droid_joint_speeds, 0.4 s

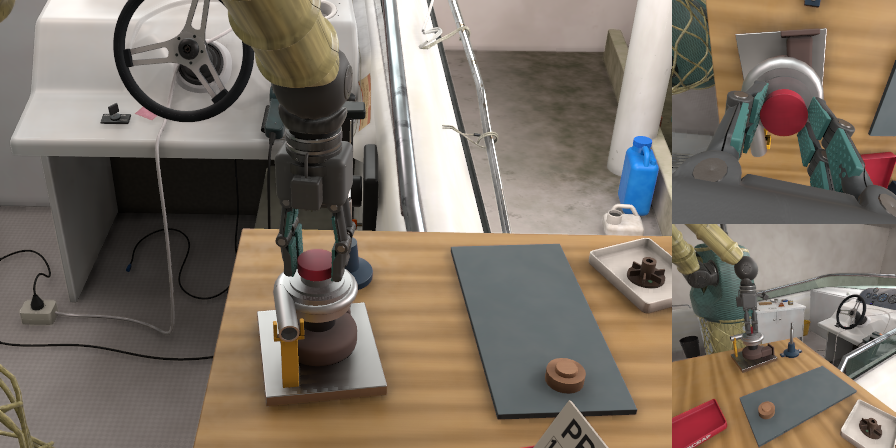R joints 147 32 22 129 -62 -45 -2, 571 -217 981, 1 -1 -100, 85 -53 1, 45. Torso joints 637. Base. Camera 291 -1062 1597, 29 79 -54, 94 -34 0

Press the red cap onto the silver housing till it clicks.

[0.02, 0.01, 0.01, 0.00, 0.01, 0.00, -0.03, 0.28, 0.002, 0.000, 0.000, 0.000]
